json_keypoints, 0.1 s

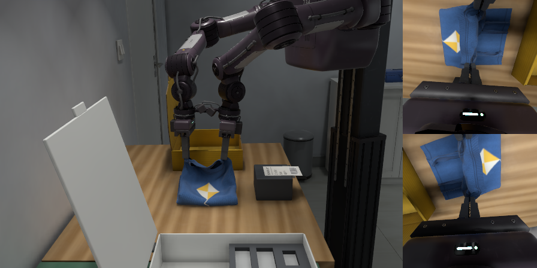R 518 -36 128, 3 4 -100, 44 90 5, 2. L 408 20 127, 13 -1 -99, -38 -92 -5, 3. Base. Camera 813 1104 554, -28 -91 -29, -95 30 -3
{"right": {"points": [514.8, -40.5, 247.4, 513.4, -45.8, 127.0, 523.2, -26.1, 128.1]}, "left": {"points": [391.9, 20.1, 246.2, 403.2, 8.7, 126.7, 412.2, 30.3, 127.8]}, "base": [0.0, 0.0, 0.000]}

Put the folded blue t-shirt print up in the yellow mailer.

{"right": {"points": [514.1, -42.5, 246.5, 513.3, -47.7, 126.0, 523.8, -26.0, 127.4]}, "left": {"points": [392.1, 18.1, 244.5, 403.9, 8.3, 125.1, 411.6, 26.7, 126.0]}}
